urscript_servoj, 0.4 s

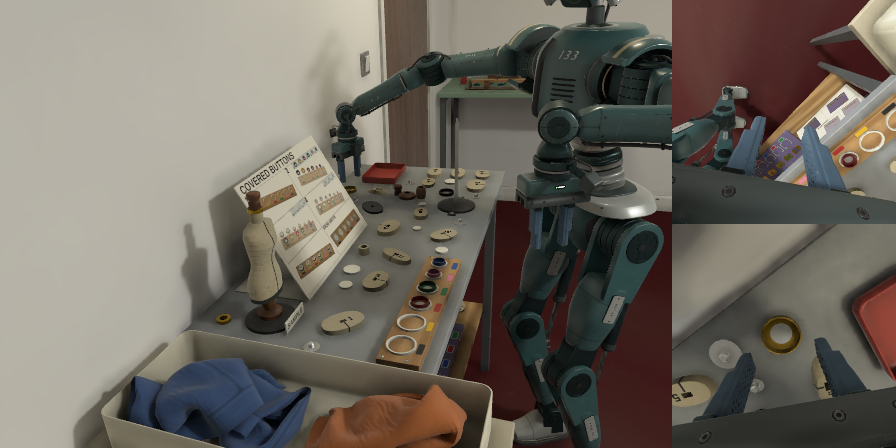R joints 82 50 -113 47 -73 66 -133, 533 -497 56, -1 1 -100, -80 -60 0, 62. L joints 95 91 -94 118 -90 91 -66, 340 418 213, -1 0 -100, 100 -6 -1, 38. Torso joints 482. Base. Camera 819 1237 661, -12 -91 -40, -98 16 -8
servoj([1.4381, 0.8707, -1.9649, 0.8233, -1.2744, 1.1595, -2.3142]) # right
rq_move(112) # right
servoj([1.6546, 1.5822, -1.6402, 2.0640, -1.5630, 1.5925, -1.1496]) # left
rq_move(168) # left
set_torso([0.482])
set_base([0.000, 0.000, 0.0000])

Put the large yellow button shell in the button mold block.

servoj([1.3713, 0.8102, -1.9430, 0.7031, -1.2446, 1.1425, -2.3742]) # right
servoj([1.6546, 1.5811, -1.6403, 2.0633, -1.5629, 1.5925, -1.1494]) # left
set_base([0.000, 0.000, -0.0001])
